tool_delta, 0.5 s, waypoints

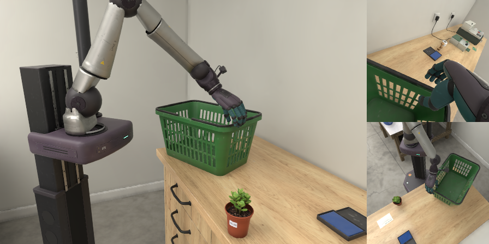R 201 280 976, 23 95 21, 71 -2 -70, 44, tips 15 17 124, 21 76 126, 4 77 125, -13 77 122, -27 79 110. Camera 527, 0 28 96, 100 0 0

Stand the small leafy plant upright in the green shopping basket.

R492512460499500506552t501473499i500527499m500528500r500526500l499524494
